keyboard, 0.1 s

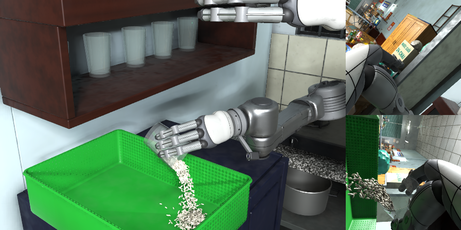R -9 367 715, -92 36 13, -27 -39 -88, 56, tips 12 13 134, 26 84 136, 7 87 135, -11 85 132. L 79 34 504, -78 14 61, 63 13 77, 104, tips 9 10 133, 25 -112 135, 7 -113 135, -11 -113 131. Camera 539, 0 38 93, 100 0 0

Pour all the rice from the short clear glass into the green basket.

R> d2 r1 i1 q1 j2 x15
